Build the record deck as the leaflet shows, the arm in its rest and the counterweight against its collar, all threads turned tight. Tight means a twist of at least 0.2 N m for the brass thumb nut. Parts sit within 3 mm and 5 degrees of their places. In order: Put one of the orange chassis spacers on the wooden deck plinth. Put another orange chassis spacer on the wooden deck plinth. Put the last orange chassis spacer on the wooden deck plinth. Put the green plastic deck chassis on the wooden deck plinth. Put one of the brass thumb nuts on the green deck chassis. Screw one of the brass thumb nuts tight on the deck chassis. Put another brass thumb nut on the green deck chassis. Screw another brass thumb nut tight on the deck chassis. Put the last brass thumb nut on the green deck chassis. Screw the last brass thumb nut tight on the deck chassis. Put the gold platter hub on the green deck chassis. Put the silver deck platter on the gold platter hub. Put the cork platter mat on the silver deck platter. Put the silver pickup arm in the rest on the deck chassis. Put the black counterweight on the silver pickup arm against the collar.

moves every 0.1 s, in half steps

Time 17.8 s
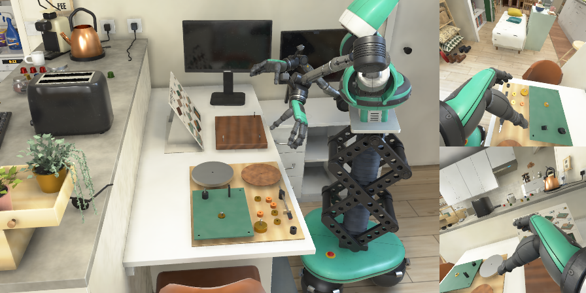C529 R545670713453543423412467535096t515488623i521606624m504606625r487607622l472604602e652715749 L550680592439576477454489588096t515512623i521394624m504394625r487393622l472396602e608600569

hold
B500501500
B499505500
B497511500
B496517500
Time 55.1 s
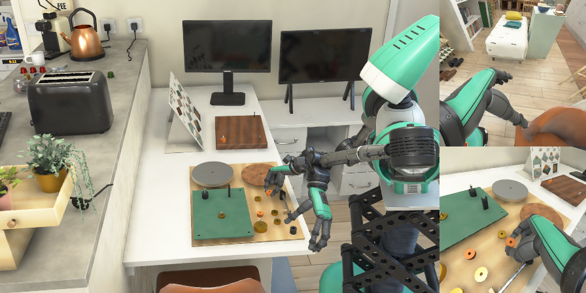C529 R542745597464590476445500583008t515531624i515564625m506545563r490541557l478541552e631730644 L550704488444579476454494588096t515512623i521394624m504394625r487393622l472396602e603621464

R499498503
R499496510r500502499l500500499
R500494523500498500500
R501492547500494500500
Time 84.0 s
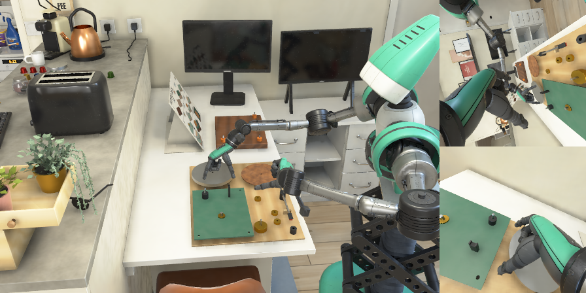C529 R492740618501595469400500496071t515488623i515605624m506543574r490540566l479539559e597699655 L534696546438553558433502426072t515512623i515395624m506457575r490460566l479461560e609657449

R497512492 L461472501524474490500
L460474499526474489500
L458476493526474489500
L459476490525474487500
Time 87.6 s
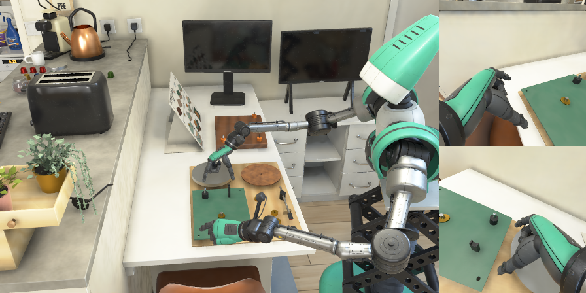C529 R491741617502595469400500495071t515488623i515605624m506543574r490540566l479539559e597699654 L492733524481576562598521504072t515512623i515395624m506457575r490460566l479461560e602695459

L517554520519498470500
L517548520518500472500
L513536518513500480500
L509524511508500486500
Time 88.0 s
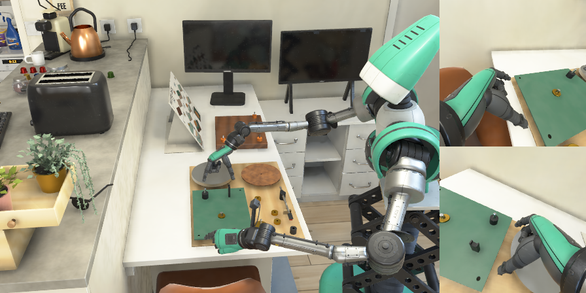C529 R491741617502595469400500495071t515488623i515605624m506543574r490540566l479539559e597699654 L496741528493571570600504506072t515512623i515395624m506457575r490460566l479461560e601700463

L506510506
L501502502501500497500
L500500500
hold
hold
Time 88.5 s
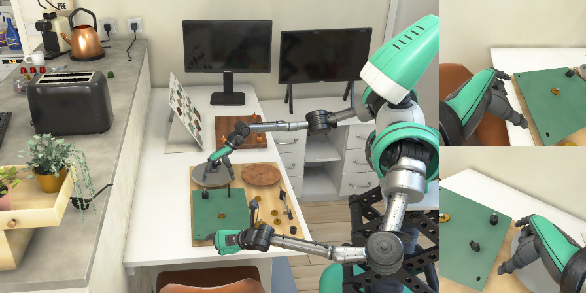C529 R491741617502595469400500494071t515488623i515605624m506543574r490540566l479539559e597699654 L496743529496570571600500506072t515512623i515395624m506457575r490460566l479461560e601700464

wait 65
R500508500 L502508503
R497518499 L501518509
R498530497 L503530517
R498536497 L502534522
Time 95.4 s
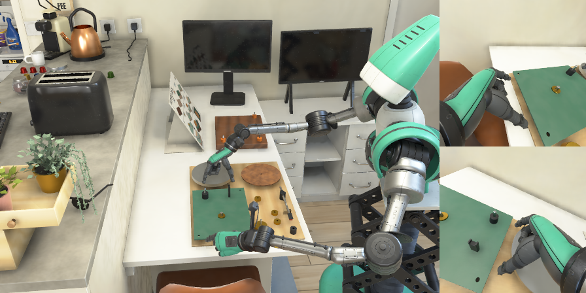C529 R491745617502595469400500494071t515488623i515605624m506543574r490540566l479539559e597700652 L497746530496570571600500506072t515512623i515395624m506457575r490460566l479461560e600702465

R499536494 L502532522
R499530491 L499524522
R501524490 L499516522
R503516489 L499510517
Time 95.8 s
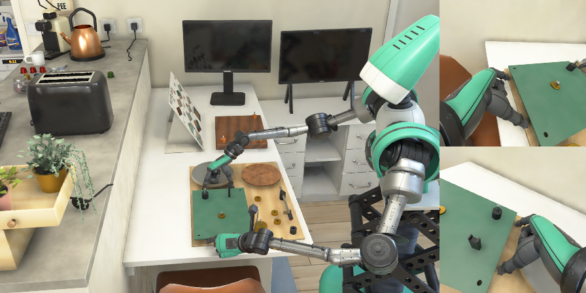C529 R491752615502595469400500494071t515488623i515605624m506543574r490540566l479539559e596702650 L497752535496570571600500506072t515512623i515395624m506457575r490460566l479461560e599706468

R501508490 L498506513
R501500490 L500502512
R500496493 L500498507
R501494494 L501494506
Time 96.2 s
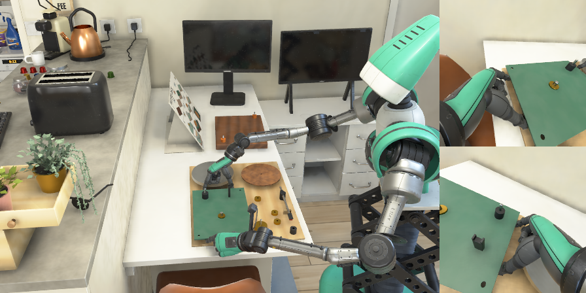C529 R491753614502595469400500494071t513488623i514605623m506543574r490540566l479539559e596702649 L496753537496570571600500506072t514513623i514395624m506457575r490460566l479461560e599707470

R501486494t502500500 L500486504
R501476497498498501500t503500500e499490510 L502478503i502500500
R501468497496498500500t504500500i502501500 L502468503t503499500
R501464497491500501500t505500500i503501500 L502466503501500502500t504499500i503500500
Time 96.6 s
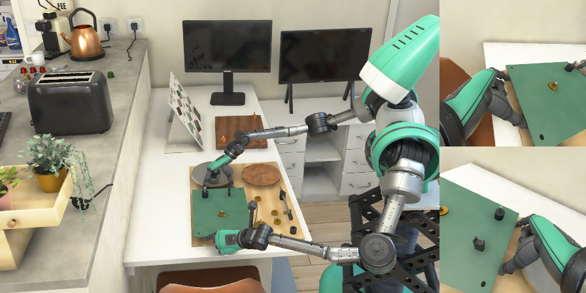C529 R491749614502595468400500494071t514488623i514605623m506543574r490540566l479539559e596701651 L496749537496570571600500506072t513512623i514395623m506457575r490460566l479461560e599706469

R500472500481500500500t503500500i502500500 L501472502t504500500
R499484506470500497500t499500500i500500501 L500480500t501501500i501500500
R499490506465500496500 L499484498t499501500i499500500
R500490504463500497500 L500486500
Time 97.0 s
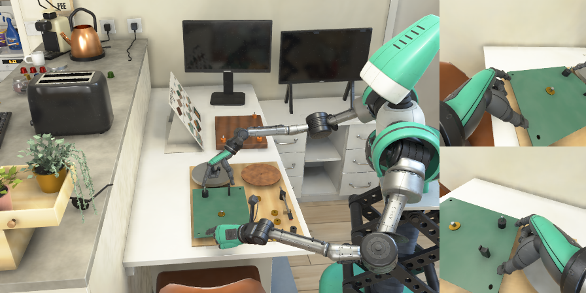C529 R491745613503587451400500494072t516488623i516607623m506543574r490540566l479539559e597701651 L496745538495570571600501506072t516513623i516395623m506457575r490460566l479461560e599704467

R502492503464500499500 L500486500
R502492503466500498500 L500486500
R499494503473500498500 L500488500
R499496503480500498500
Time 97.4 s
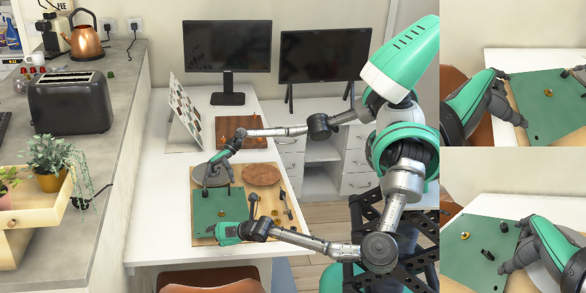C529 R491743613504573431400500494071t515488623i516604624m506543574r490540566l479539559e597702649 L496742538495570572600500506072t515512623i515395623m506457575r490460566l479461560e599703467

L500496500
hold
hold
hold
hold
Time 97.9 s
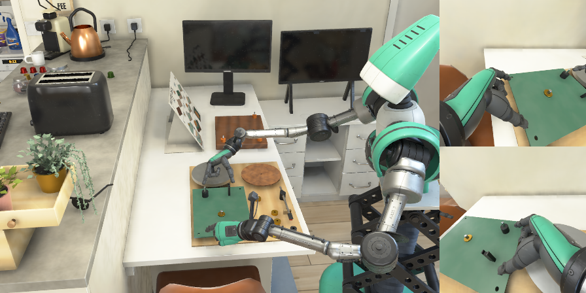C529 R491742613504570428400500494071t515488623i516604624m506543574r490540566l479539559e597702649 L496742538495570572600500506072t515512623i515395623m506457575r490460566l479461560e599703467

hold
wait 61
R502498499t500509502i499497501 L499500494
Rt500515502i499492501 L496502486
R503496498t500517501i499488501 L492508476
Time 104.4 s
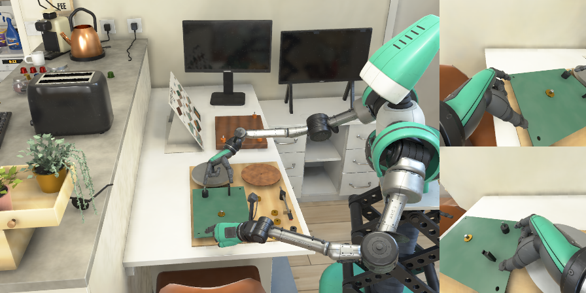C529 R491742613504570428400500494058t515498624i515598626m506543574r490540566l479539559e597702649 L496742536495570572600500506072t515512623i515395623m506457575r490460566l479461560e599703467

R505494497503500501500t500513500i500488500 L490514473
R507492496504500500500t500511500i500489500 L491514477
R509490495504500500500t500513500i500489500 L495510484
R509488495t500516500i500488500 L497504492
